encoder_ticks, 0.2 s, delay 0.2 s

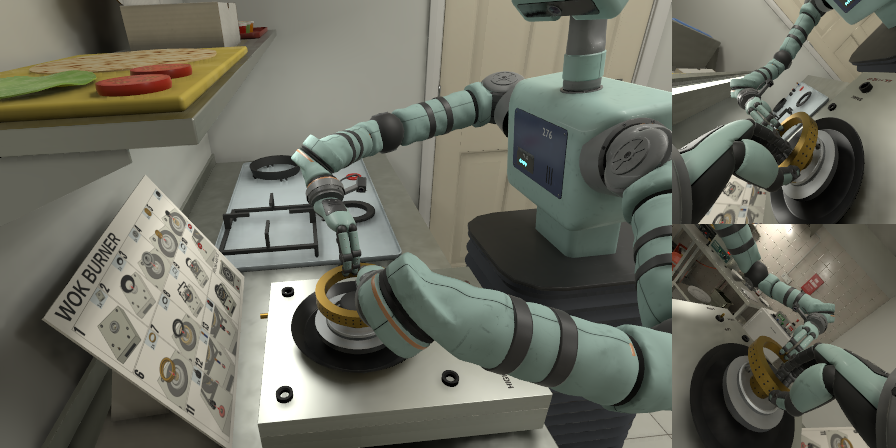R joints 87 13 -58 59 130 -62 -33, 504 195 165, -4 35 -94, -13 93 35, 10, tips 13 30 103, 19 52 105, 5 53 104. L joints 39 65 -10 86 151 -102 -31, 485 312 164, 4 -32 -95, -13 94 -32, 10, tips 13 -30 104, 20 -52 105, 5 -52 105. Torso joints 243. Base. Camera 561 748 537, -7 -88 -47, -99 10 -4
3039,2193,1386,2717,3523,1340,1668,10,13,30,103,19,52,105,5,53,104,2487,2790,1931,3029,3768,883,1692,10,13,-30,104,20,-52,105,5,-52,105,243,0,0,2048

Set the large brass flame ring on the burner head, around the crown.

2995,2187,1395,2715,3505,1358,1622,0,15,44,98,19,46,103,4,46,102,2467,2766,1929,3031,3727,900,1666,0,15,-47,97,19,-43,102,5,-44,101,243,0,0,2048
